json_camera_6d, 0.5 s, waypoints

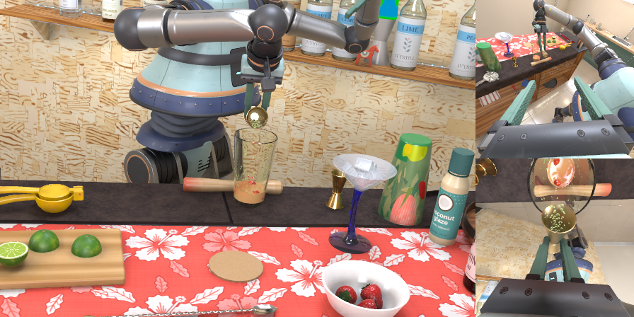R 37 -97 1307, -9 65 76, -100 -8 -5, 21. L 245 -391 1592, -61 63 -49, -79 -55 28, 80. Camera 576, 10 -92 -38
{"right": {"position": [0.037, -0.097, 1.307], "rotation": [-0.025, 0.758, -0.652, -0.996, -0.077, -0.051], "gripper": 0.021}, "left": {"position": [0.245, -0.391, 1.592], "rotation": [0.090, -0.558, -0.825, -0.789, -0.545, 0.283], "gripper": 0.080}}

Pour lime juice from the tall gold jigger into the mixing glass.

{"right": {"position": [0.037, -0.098, 1.307], "rotation": [-0.025, 0.758, -0.652, -0.996, -0.077, -0.051], "gripper": 0.000}, "left": {"position": [0.245, -0.391, 1.592], "rotation": [0.090, -0.558, -0.825, -0.789, -0.545, 0.283], "gripper": 0.080}}
